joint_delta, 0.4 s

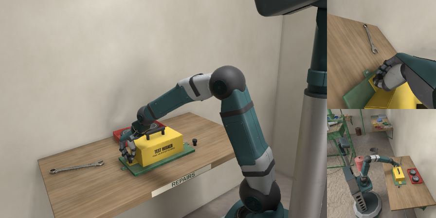R joints 4 12 110 21 0, 603 -21 900, 0 0 -100, 100 -7 0, 16, tips 15 31 124, 24 61 125, 6 63 125. Torso joints 456. Base. Camera -68 630 1434, 55 -76 -34, -82 -56 -7

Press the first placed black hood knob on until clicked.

R500497500502496485t501516495i498492497m499491497 B500500500
